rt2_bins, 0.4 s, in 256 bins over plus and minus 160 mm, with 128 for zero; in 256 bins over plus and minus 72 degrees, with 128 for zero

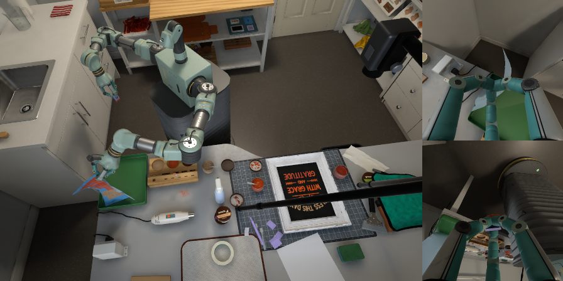R 369 -262 199, -3 34 -94, -91 38 17, 1, tips 0 -8 146, 7 1 146, -9 7 147. L 675 210 279, 75 -10 -65, 21 -90 39, 0, tips 0 7 132, 7 0 132, -4 -5 132. Base. Camera 542 931 1280, -30 -44 -84, -76 65 -7

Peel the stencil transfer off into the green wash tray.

0 128 128 128 128 128 128 255 128 128 128 128 128 128 128 128 128 141 138 139 128 128 125 247 128 128 128 128 128 128 128 128 128 128 128 128
